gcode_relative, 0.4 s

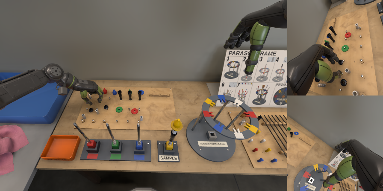R 423 -252 412, 0 0 -100, 100 0 0, 96, tips 15 -12 123, 21 106 124, 4 106 125, -13 107 122, -28 104 102. L 532 242 83, -11 -6 -99, -49 87 0, 27, tips 15 -26 125, 24 -68 125, 6 -68 125, -10 -40 66, -21 -39 60. Base. Head 0 49. Camera 101 0 619, 66 0 -75, 0 -100 0

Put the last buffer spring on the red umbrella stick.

T1 G91 G1 X0.4 Y0.2 Z-0.1
T2 G91 G1 X68.9 Y51.0 Z-12.3 A2.3 B-4.2 C7.3 S26.8
